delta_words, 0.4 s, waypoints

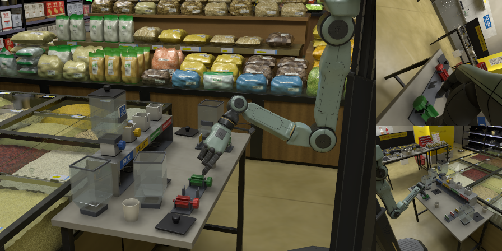R 67 703 1602, -41 90 13, -30 0 -95, 35, tips 20 18 149, 19 93 150, 8 52 89, -14 49 80. Base. Camera 1512, 0 32 95, 100 1 0

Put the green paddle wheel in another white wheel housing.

R right 10 down 5 near 6 tipnear 1 open 1t499499500i500500500m500500499r500500500 B500500500
